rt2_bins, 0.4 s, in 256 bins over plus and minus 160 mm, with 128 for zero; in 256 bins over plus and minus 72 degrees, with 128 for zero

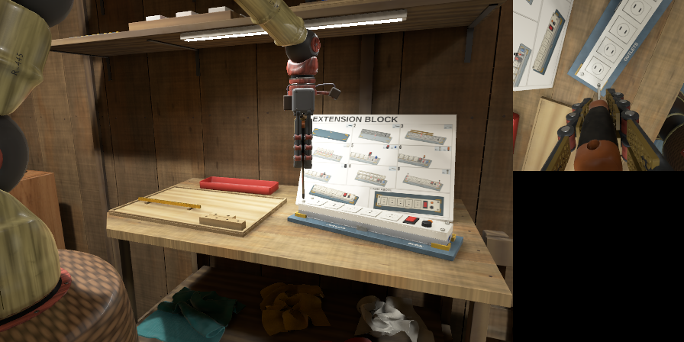R 697 -45 966, 1 0 -100, -79 -61 0, 27. Base. Camera -48 -530 1130, 74 64 -21, 65 -76 -2

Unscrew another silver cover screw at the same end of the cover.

0 133 127 128 131 128 55 255 128 128 128
